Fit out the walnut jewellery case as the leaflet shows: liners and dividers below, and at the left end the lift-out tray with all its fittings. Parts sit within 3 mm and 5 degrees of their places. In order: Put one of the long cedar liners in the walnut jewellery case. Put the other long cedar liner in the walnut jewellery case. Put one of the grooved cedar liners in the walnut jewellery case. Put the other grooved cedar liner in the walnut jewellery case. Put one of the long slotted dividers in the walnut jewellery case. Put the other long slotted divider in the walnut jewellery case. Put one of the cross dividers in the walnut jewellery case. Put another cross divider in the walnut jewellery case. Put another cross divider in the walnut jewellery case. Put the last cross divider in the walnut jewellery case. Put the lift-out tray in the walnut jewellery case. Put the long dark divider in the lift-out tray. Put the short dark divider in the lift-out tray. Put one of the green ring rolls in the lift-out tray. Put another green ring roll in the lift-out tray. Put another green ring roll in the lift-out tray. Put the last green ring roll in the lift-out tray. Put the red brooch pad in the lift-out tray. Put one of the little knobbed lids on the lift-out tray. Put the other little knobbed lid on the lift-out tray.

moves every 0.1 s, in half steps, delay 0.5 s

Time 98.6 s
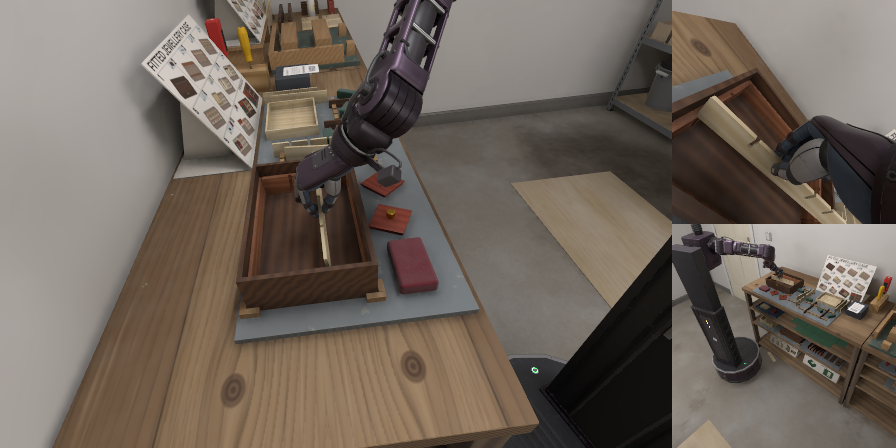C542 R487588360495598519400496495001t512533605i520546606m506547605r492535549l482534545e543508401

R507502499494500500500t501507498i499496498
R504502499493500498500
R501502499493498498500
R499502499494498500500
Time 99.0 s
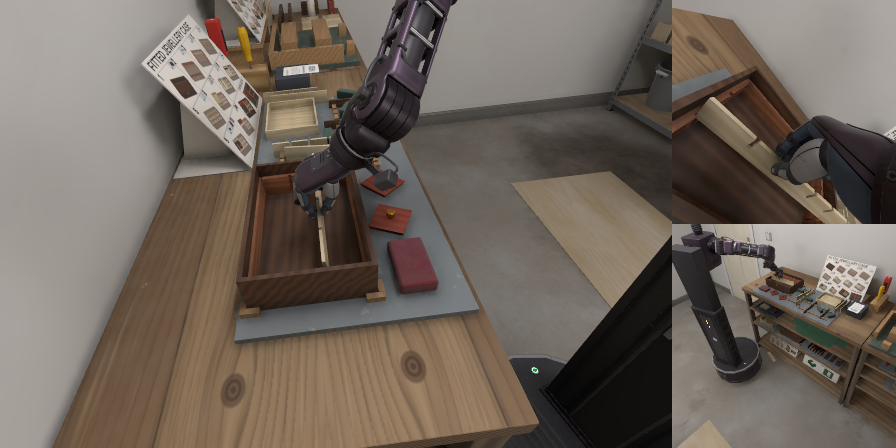C542 R487589360496598519400496498001t512533605i520546606m506547606r492535549l482534545e543509400

R497502500494496500500
R497500500496496501500
R500500500496496504500
R501502499497496508500
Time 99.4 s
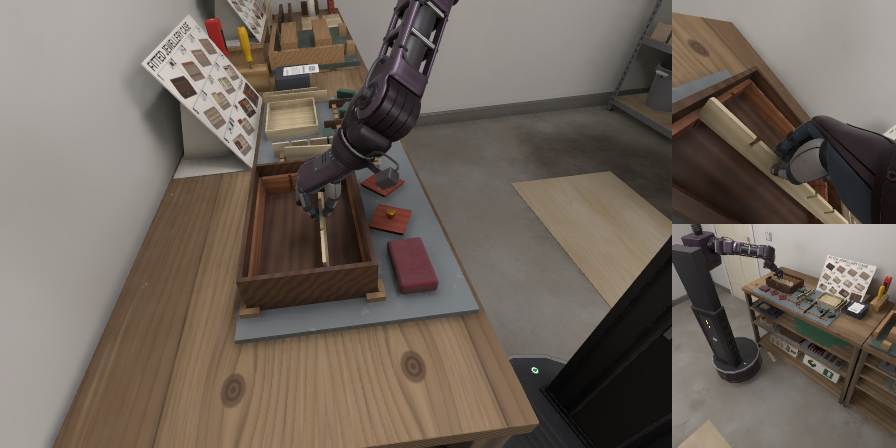C542 R487590360496599515400497498001t512533605i520546605m506547605r492535549l482534545e543509400

R508504500500500511500
R511506500501504513500
R510504499501506510500
hold
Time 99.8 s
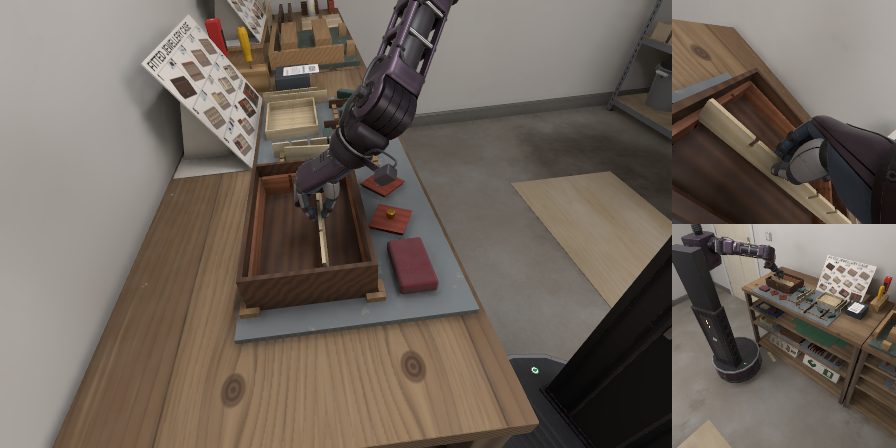C542 R487591360496599512400496496001t512533605i520546605m506547605r492535549l482534545e544509401

hold
hold
R500506497503498500500
R500514497506498500500
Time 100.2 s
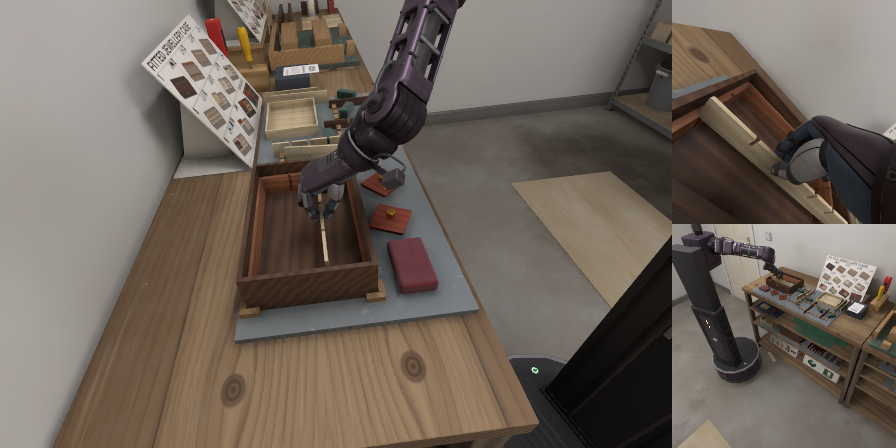C542 R488592361489599511401489496001t512533605i520546605m506547605r492535549l482534545e546510402

R500524497
R503528497
R503530497e492514486
R503528497e491508487
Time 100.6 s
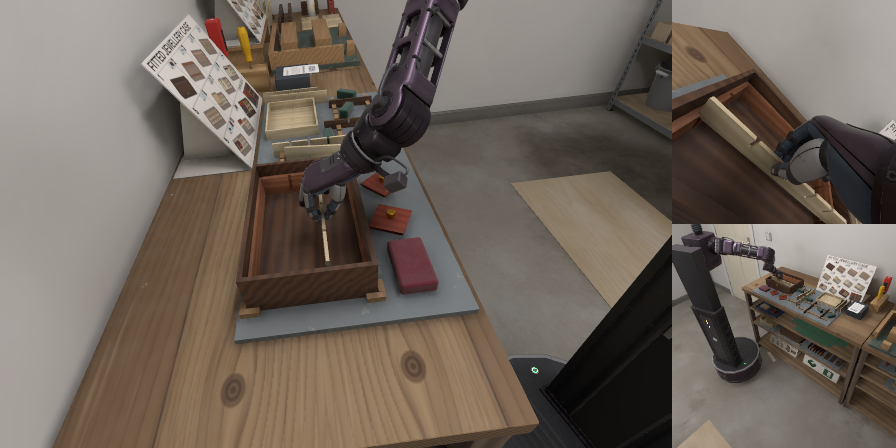C542 R488592360488599511401488497001t512533605i520546605m506547605r492535549l482534545e546511402

R503522497e493508490
R501512499501500501500
R500504500
hold
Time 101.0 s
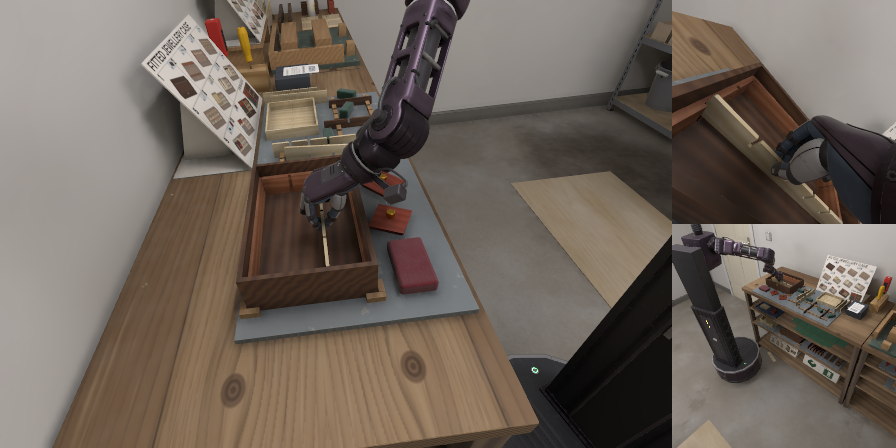C542 R488596360488598513401488496001t512533605i520546605m506547605r492535549l482534545e545513400

hold
Rt502506498i499497499m500498499
Rt501502500i500499500m500499500
Rt500499500i500501500m500501500
